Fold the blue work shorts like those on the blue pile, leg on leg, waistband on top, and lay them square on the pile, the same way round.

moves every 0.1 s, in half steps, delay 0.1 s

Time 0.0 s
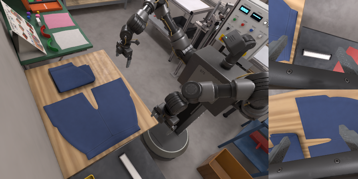C552 R514685447500600500561500421110e550599496 L570685338500600500562500421110e635590337

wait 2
R501498503
R499498506497498501500
R499496513496496500500
R499496517496494500500
R499496522496492500500e512502526
R500496524493490501500e517504534
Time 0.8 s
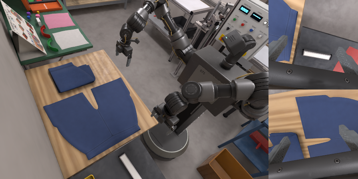C552 R513684450500600497565498424110e551600501 L570685338500600500562500421110e635590337

R501496527491488500500e520508542
R503496530488486501500e520512547
R504498533487484500500e520516551
R504502533486480502500e521522554
R505506531484478501500e522530557
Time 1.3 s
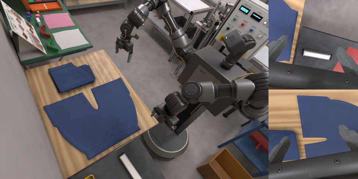C552 R514684457500599487573491432110e557604513 L570685338500600500562500421110e635590337

R507510528483476503500e521536559
R511512523480474504500e521540559
R514516518478470505500e521546559
R515520511476466504500
R516524503474462508500
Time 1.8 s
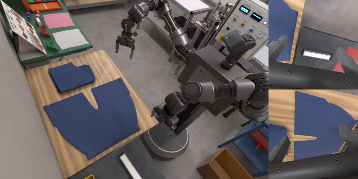C552 R517688463502595468589483457110e562615528 L570685338500600500562500421110e635590337

R518526491473460510500
R521528479470454512500
R521530465465448513500
R522532448457442515500e485596522
R521532431449434518500e473610511
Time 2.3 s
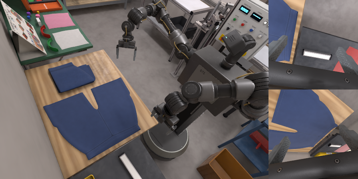C552 R521694458510585448599486496110e562635538 L570685338500600500562500421110e635590337

R522526415445428523500e460612497
R523518403443426528500e450602474
R529510392440426534500e447598462
R534502386436428538500e442588449
R537494378434428542500e436572430
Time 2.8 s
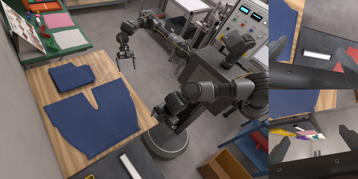C552 R528699432537554425576529558110e550661531 L570685338500600500562500421110e635590337

R542492374437430545500e432560413
R544494373440434547500e431540402
R550498375447438546500e436522392
R551498378453442549500e437502384
R555498387457444549500e442482382 L503500499
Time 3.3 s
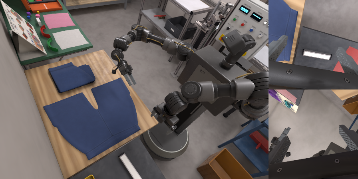C552 R538698404561538430523576561110e532670505 L569685338500600500562500421110e635590337

R554498399460446552500e450464386
R551502415464446554500e459448390
R546504431470448554500e469434397
R537508444475450554500e481424405
R527508455478450556500e489414411
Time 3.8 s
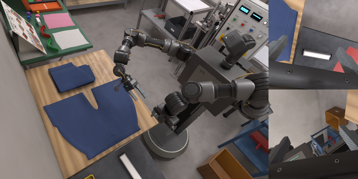C552 R551699381571549449461587530110e523656477 L570685338500600500562500421110e635590337

R515508467480450557500e501406417
R504504478484450557500e510402423
R492502485488452554500e517402431
R482498492489454552500e525402437
R472496498492458549500e532406446
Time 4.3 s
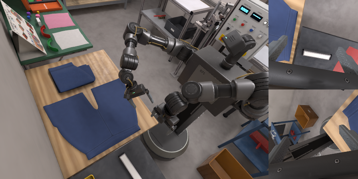C552 R552700374558575469420559491110e525632458 L570685338500600500562500421110e635590337

R463490503496460547500e537408453
R459484507498462546500e542412458
R453480511499464544500e546414464
R449476518503468541500e547422471
R444476525506470538500e545432479
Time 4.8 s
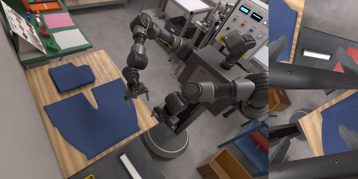C552 R542697376533593482411523460110e536611449 L570685337500600500562500421110e635590337

R442476535507474536500e541442488
R442480544510478531500
R448484549510482525500
R455488549510486520500
R464490545509490518500
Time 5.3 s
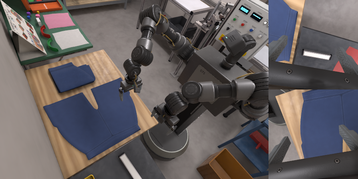C552 R528692386509599494418504443110e543600448 L570685338500600500562500421110e635590337

R471492537509492513500
R481496526507494508500
R488496516505496504500
R494498508503498504500
hold
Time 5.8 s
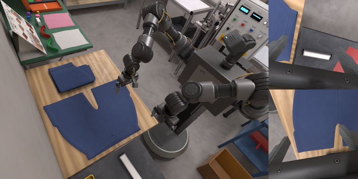C552 R522690393501600500421500439110e545597450 L570685338500600500562500421110e635590337

hold
L500500500500498500497
L501500498500492500500
L504500497500484500497
L504502495500478500500
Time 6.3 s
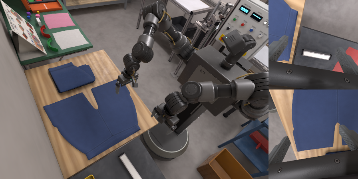C552 R522690393500600500421500438110e545597449 L570685337500600500564500423104e635590336

L504502495500474500496
L503502495500472500500
L503500495500472500495
L504502495500470500500
L504502495500468500495
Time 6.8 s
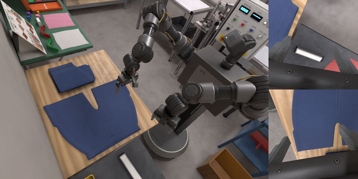C552 R522690393500600500421500438110e545597449 L571685336500600500580500440095e635591333

L505502494500466500500
L505502494500464500495e501512474
L505502494500464500500e500514471
L503502493500462500495
L503502493500462500500e499512478
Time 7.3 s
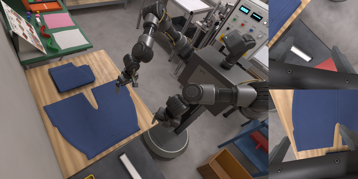C552 R522690393500600500421500438110e545597449 L572686335500600500595500468080e635593328

L505504494500462500495e499516473
L505502494500462500500e500514476
L505502494500462500495
L505502494500462500500
L505502494500462500495
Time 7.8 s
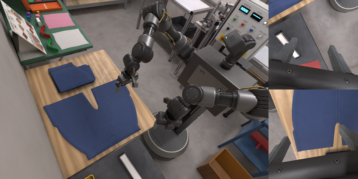C552 R522690393500600500421500438110e545597449 L573686333500600500600500501070e636596323

L505502494500462500500
L505502494500464500495
L505504494500466500500
L505502494500468500496
L504502495500470500500
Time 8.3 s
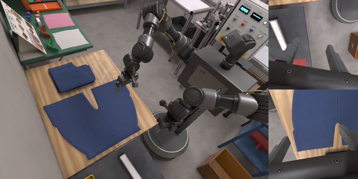C552 R522690393500600500421500438110e545597449 L574687331500600500594500533056e636598319

L504502495500470500497
L504502497500472500500
L504502495500474500497
L503502495500476500500
L502500496500480500500
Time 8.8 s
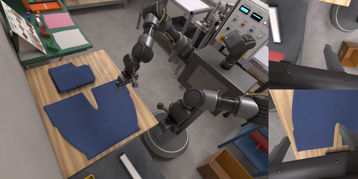C552 R522690393500600500421500438110e545597449 L575688330500600500582500557050e636600317

L501500498500488500500
hold
hold
hold
B500500498
B500500493
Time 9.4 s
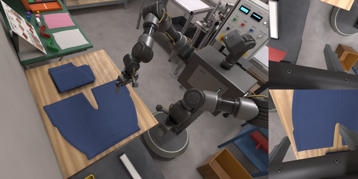C552 R522690393500600500421500438110e545597449 L575688330500600500579500561050e636600316

B500500486
B500500478
R498500504 B500500470
L498498504 B500500462
B500500455
